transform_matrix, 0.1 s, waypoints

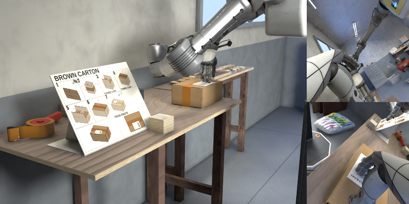R 555 -158 129, 4 -19 -98, -19 96 -20, 62, tips 12 13 134, 25 93 135, 7 89 135, -11 89 131. L 481 105 263, -3 -79 -62, 2 62 -79, 89, tips 10 2 134, 25 -104 136, 7 -103 136, -12 -104 132. Base. Camera -608 1528 485, 67 -71 -24, -73 -69 0
right matrix: -0.982 -0.186 0.036 0.555 -0.189 0.963 -0.194 -0.158 0.002 -0.197 -0.980 0.129; gripper: 0.062; thumb: 0.012 0.013 0.134; index: 0.025 0.093 0.135; middle: 0.007 0.089 0.135; ring: -0.011 0.089 0.131
left matrix: -0.999 0.023 -0.033 0.481 0.041 0.616 -0.787 0.105 0.002 -0.788 -0.616 0.263; gripper: 0.089; thumb: 0.010 0.002 0.134; index: 0.025 -0.104 0.136; middle: 0.007 -0.103 0.136; ring: -0.012 -0.104 0.132
base: 0.000 0.000 0.000

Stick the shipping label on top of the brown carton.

right matrix: -0.984 -0.176 0.031 0.559 -0.179 0.962 -0.205 -0.185 0.007 -0.207 -0.978 0.153; gripper: 0.060; thumb: 0.013 0.013 0.134; index: 0.024 0.088 0.135; middle: 0.007 0.089 0.136
left matrix: -0.999 0.019 -0.031 0.481 0.036 0.613 -0.789 0.105 0.005 -0.790 -0.613 0.263; middle: 0.007 -0.104 0.136
